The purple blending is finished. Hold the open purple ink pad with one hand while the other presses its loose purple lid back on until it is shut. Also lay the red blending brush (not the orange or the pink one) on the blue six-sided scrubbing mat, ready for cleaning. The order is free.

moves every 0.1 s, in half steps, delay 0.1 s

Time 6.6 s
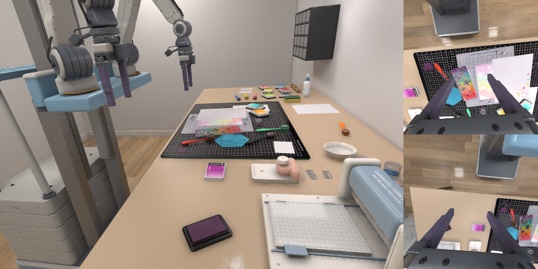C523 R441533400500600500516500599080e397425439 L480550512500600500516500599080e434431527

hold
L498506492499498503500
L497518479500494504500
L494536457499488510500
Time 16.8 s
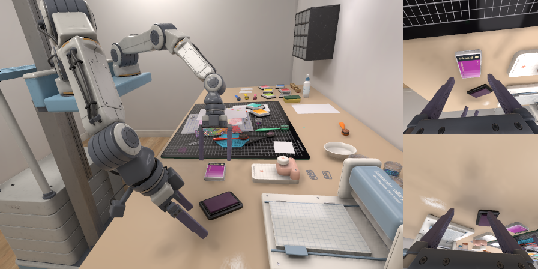C523 R491591348546587519462500592080e433484379 L503591410493588454599500484080e464493481

R538500591500496500500
R536498592
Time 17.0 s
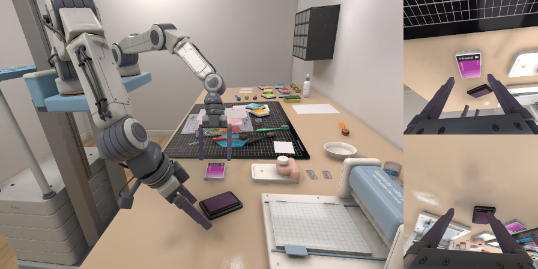C523 R494591355546587519461500592080e435481382 L503591410493588454599500484080e464493481

R531498579
R523498561500498500500
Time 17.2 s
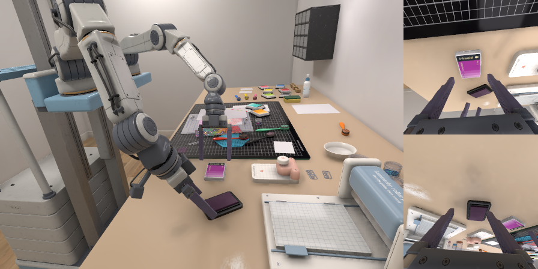C523 R496591362546587520460500592080e438479385 L503591410493588454599500484080e464493481

R514500536
hold
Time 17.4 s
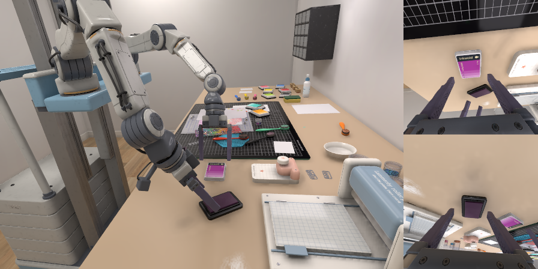C523 R498591366546587520460500592080e439478387 L503591410493588454599500484080e464493481

hold
hold
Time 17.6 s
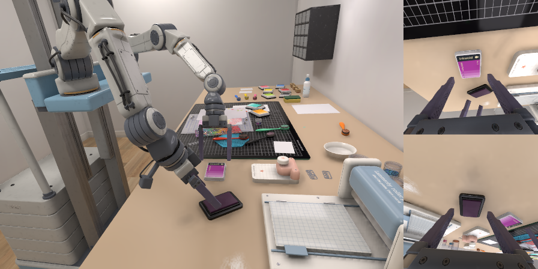C523 R498591366546587520460500591080e440478387 L503591410493588454599500484080e464493481

hold
R501512502 L500512500
R501524502 L497524499
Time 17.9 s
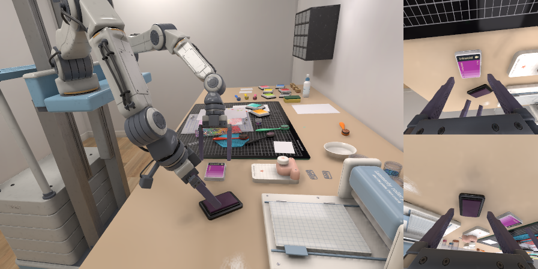C523 R498591366546587520459500591080e440478387 L503591410493588454599500484080e464493481

R501540502 L497540499
R501548502 L497548499
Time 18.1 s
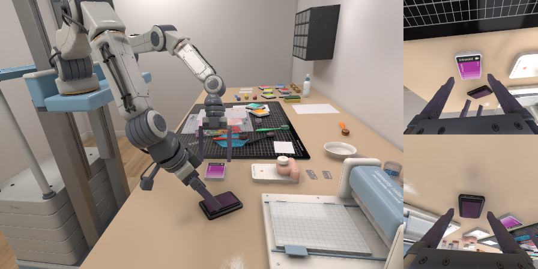C523 R498594367546587520460500591080e440480386 L503594410493588454599500484080e464496481

R499548503 L498546501
R501540502 L500538500
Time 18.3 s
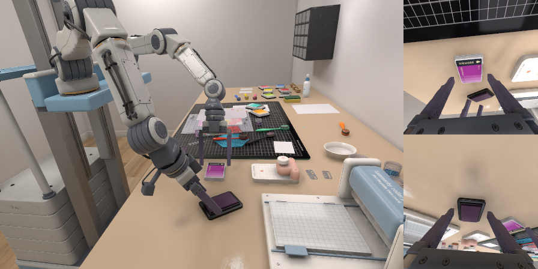C523 R498598367546587520459500591080e441483386 L503598410492588454599500484080e464499480

L500524500
R500514500
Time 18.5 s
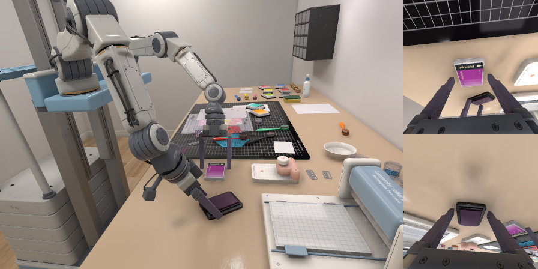C523 R498601367546587520459500591080e442485385 L503600410492588454599500484080e464501480

hold
R500500500500500500460 L500500500500500500460
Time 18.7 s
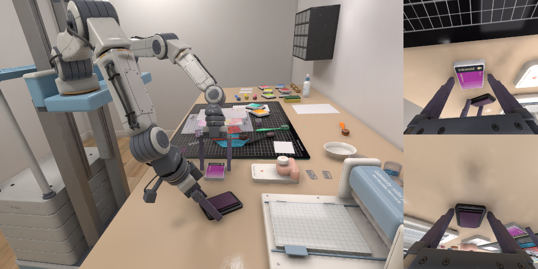C523 R498601367546587520459500591080e442486385 L503601410493588454599500484080e464502480

R500500500500500500460 L500500500500500500460
R500498500500500500460 L500500500500500500460
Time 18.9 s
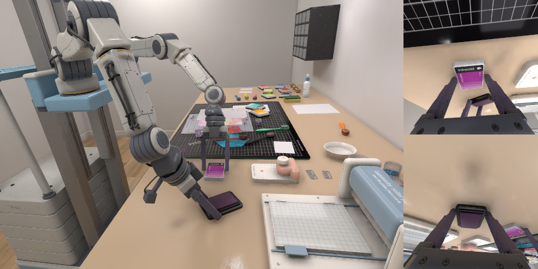C523 R498601367546587520459500591071e442486385 L503601410493588454599500484067e464502480

R500498500500500500490 L500500500500500500490
R500498500500500500490 L500500500500500500490
R500500500500500500490 L500500500500500500490
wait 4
R497484506500498500500 L500478500
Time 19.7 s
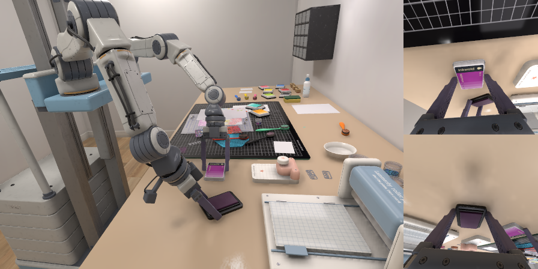C523 R498601367546587520459500591071e442486385 L503601410493588454599500484067e464502480

R494470517500494500500 L499456503
R484466548500484500500 L496434505500508500500
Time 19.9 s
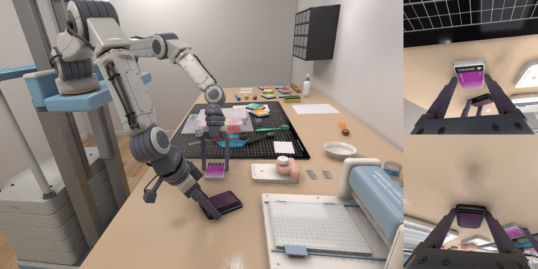C523 R498600367546587520459500591071e441484386 L503599410493588454599500484067e464500480

R472476585500472500500 L493428511500518500500
R463488613500462500500 L488444519500530500500
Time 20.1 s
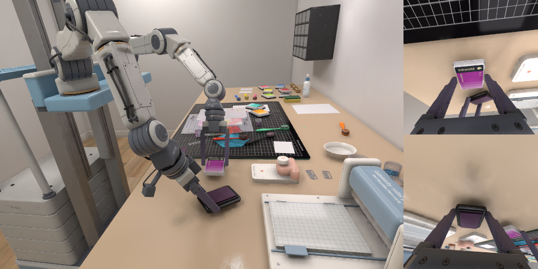C523 R496597372544587523453500589071e441480387 L502593411491588454598500481067e464495481

R457496628502458499500 L482466524500540500500
R454498634502456499500 L472486527500548500500
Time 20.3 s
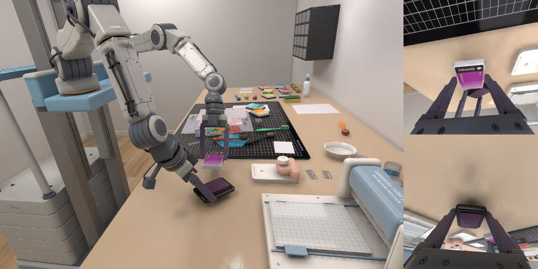C523 R493597382542587528444501583071e442477390 L501590412487588455596500471067e464492482

R454500634503456501500 L464496525500552500500
R455504627501458502500 L459500525500552500500
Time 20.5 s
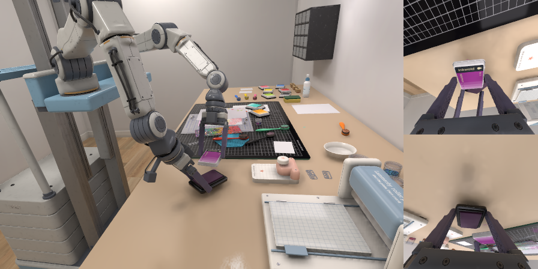C523 R489597393538586533435500576071e444475392 L499589414481588457591499459067e465493483

R460510612500462500500 L457500522501548502500
R472520580500472500500 L461500513501538502500
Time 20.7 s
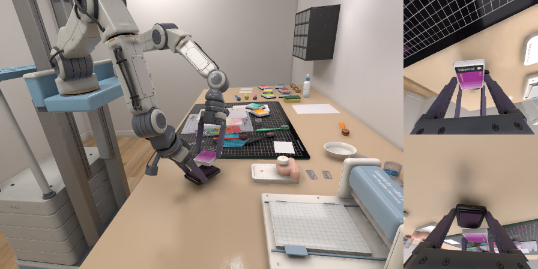C523 R486598402534587536427500568071e446473395 L495589416475588460584499446067e465493483

R484528546 L467500503500526500500
R492524518 L477500497500516500500
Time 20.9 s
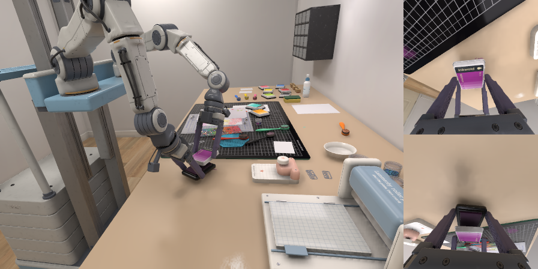C523 R484599407532587538423500563071e447474396 L493589417472588463579500439067e465494482

R497516506
hold
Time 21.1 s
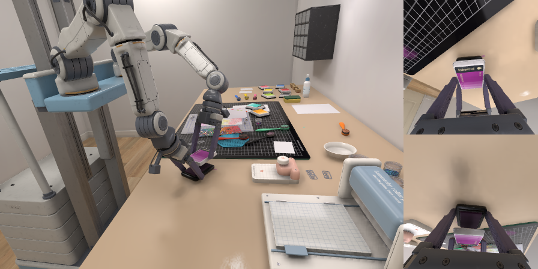C523 R484601408531587539422500563071e448476396 L491589416470588464577500437067e464494482

hold
hold
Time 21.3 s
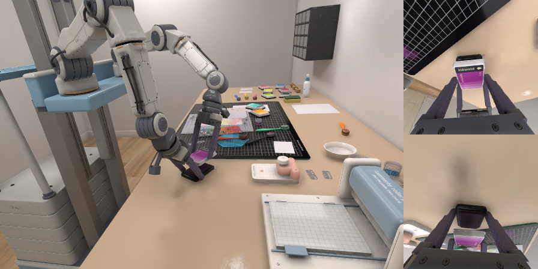C523 R484601408531587539422500563071e448476396 L491589416470588464577500436067e464494482

L489512488
L481524479
L476536474
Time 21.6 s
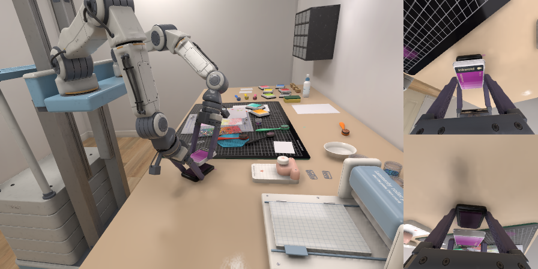C523 R484601408531587539422500563071e448476396 L490590416470588464577500436067e464495481

L482542480
L490542487
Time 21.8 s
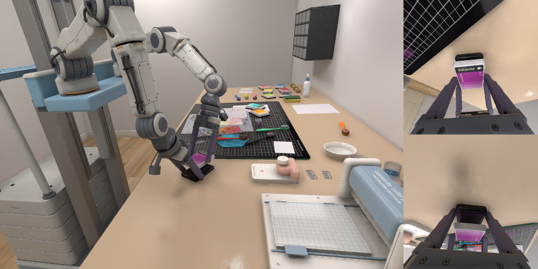C523 R484601408531587539422500563071e448476396 L488593413470588464577500436067e463498479

L494540494
L498536497
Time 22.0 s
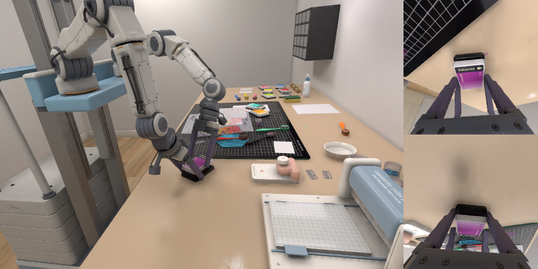C523 R484601408531587539422500563071e448476396 L488596413470588464577500436067e463501479

L500530500
L500520500
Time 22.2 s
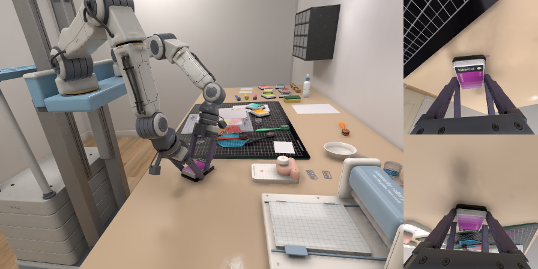C523 R484601408531587539422500563071e448476396 L488599412470588464577500436067e463503479

hold
hold
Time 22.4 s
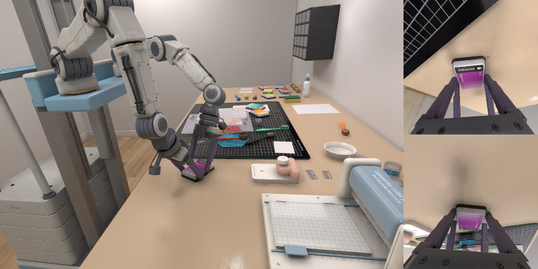C523 R484602408532587539422500563071e448476396 L488599412470588464577500436067e463503479

hold
L500510500
R500498500500500500510 L500504500500500500513
hold
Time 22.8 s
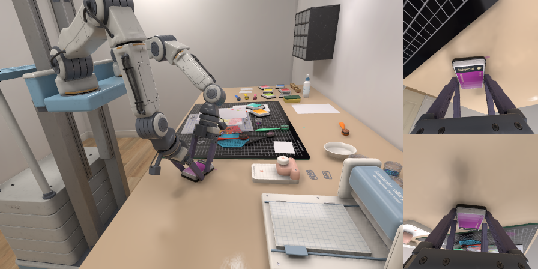C523 R484602408532587539422500563072e448476396 L488599412470588464577500436067e463503479

R500500500 L500502500
hold
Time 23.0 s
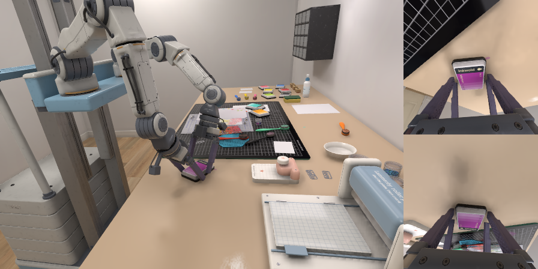C523 R484601408532587539422500563080e448476396 L488600412470588464577500436080e463504479

R500498500 L501492502
R496482493 L504480507
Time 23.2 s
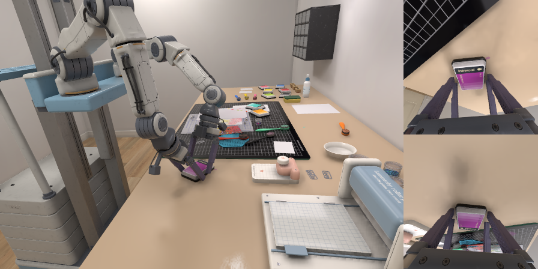C523 R484601408532587539422500563080e448476396 L488599412470588464577500436080e463503479

R490460487 L510460513
R483430478 L518430520
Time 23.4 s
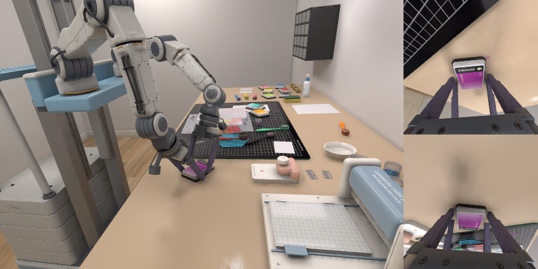C523 R484600407532587539422500563080e447474396 L488598413470588464577500436080e463501479

R474408471 L523406528
R470392464 L528388533
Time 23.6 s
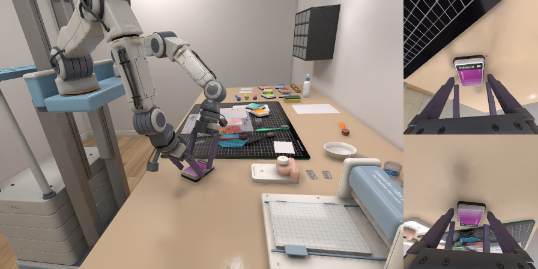C523 R482595406532587539422500563080e443469396 L489593414470588463577500436080e464495481

R469388465 L527386535
R473404469 L524402530
